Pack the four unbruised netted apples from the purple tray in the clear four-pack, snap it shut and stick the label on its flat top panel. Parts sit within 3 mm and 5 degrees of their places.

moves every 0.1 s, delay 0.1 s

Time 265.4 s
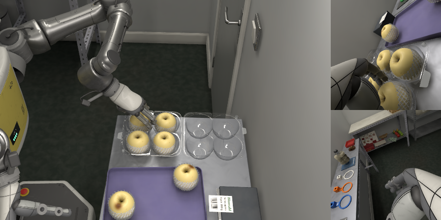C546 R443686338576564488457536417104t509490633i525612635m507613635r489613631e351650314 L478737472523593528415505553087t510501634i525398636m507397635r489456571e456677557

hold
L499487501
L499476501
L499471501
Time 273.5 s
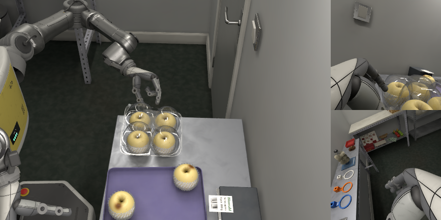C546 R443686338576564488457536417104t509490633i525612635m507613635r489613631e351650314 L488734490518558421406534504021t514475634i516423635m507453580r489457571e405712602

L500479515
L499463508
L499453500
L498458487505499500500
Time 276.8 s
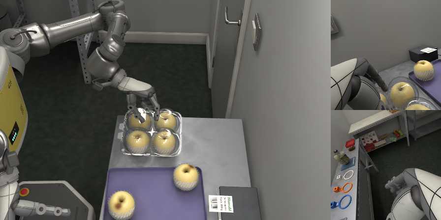C546 R442686338576564488457536417104t509490633i525612635m507613635r489613631e351651314 L487725461523591465404526504017t515471634i516423635m507453580r489457571e452695567

L507478485502499497500
L512479473503499497500t500498500
L518487462504498496500t502491499
L523495455505498495500t502490499
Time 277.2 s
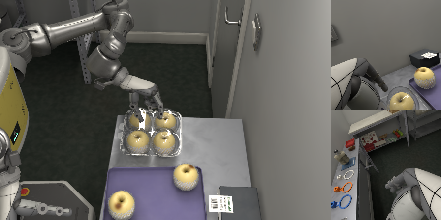C546 R442686338576564488457536417104t509490633i525612635m507613635r489613631e350650314 L492718453526591468404529504029t513483635i516423635m507453580r489457571e459690555

L525499452506497495500t501494499
L525500452506497495500
L524499453506498495500
L524499453506498495500e510495444
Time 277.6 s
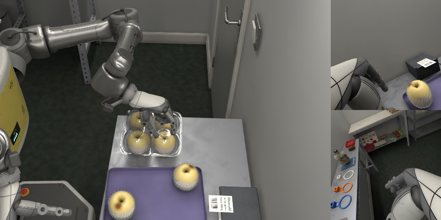C546 R443686338576564488457536417104t509490633i525612635m507613635r489613631e351650314 L503718434533592477406534503021t514475634i516423635m507453580r489457571e466686531

L524499453505497495500e507497442
L525499452505497495500e503496443
L525498452505498495500e500497441
L524500453506498495500e496496441
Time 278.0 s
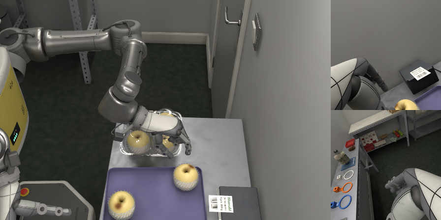C546 R443686338576564488457536417104t509490633i525612635m507613635r489613631e351651314 L513718414538591486408539503021t514475634i516423635m507453580r489457571e468684507

L524499453506498495500e491485438
L525502454505498495500e485476436
L527506458504498495500e480477437
L526511468503498495500e481492447
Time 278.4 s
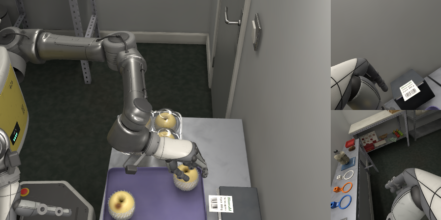C546 R443686338576564488457536417104t509490633i525612635m507613635r489613631e351651314 L524719395544590496410544504021t514475634i516423635m507453580r489457571e462676482

L521513482e489508466
L514513494
L507508501
hold
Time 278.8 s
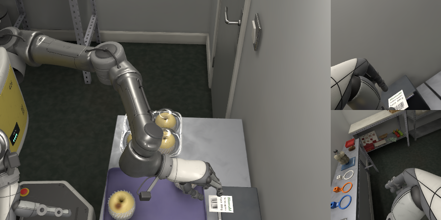C546 R443686338576564488457536417104t509490633i525612635m507613635r489613631e351650314 L532724388547589499412547503021t514475634i516423635m507453580r489457571e459678474

hold
hold
hold
L501509501e498502493
